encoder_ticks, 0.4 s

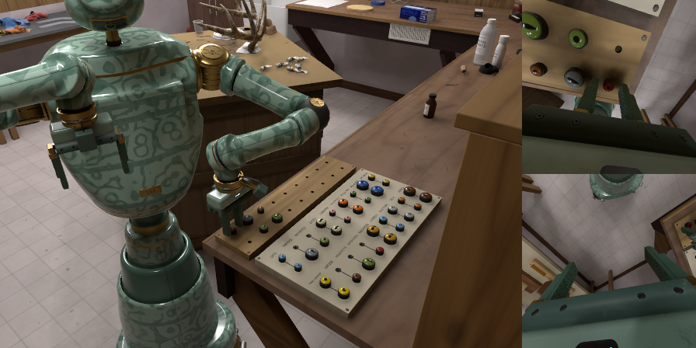R joints 115 38 -85 127 -105 116 -128, 324 -127 236, 0 0 -100, 0 100 0, 110. L joints 72 41 -82 122 -146 113 66, 371 148 21, 0 0 -100, 41 -91 0, 33. Torso joints 380. Base. Camera 1139 -138 699, -76 36 -54, 45 89 -3
3358,2486,1080,3493,850,3362,587,110,2872,2515,1113,3432,390,3339,2797,33,380,0,0,2048

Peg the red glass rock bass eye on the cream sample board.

3358,2486,1080,3493,850,3362,588,110,2861,2515,1110,3427,385,3329,2797,33,380,0,0,2048
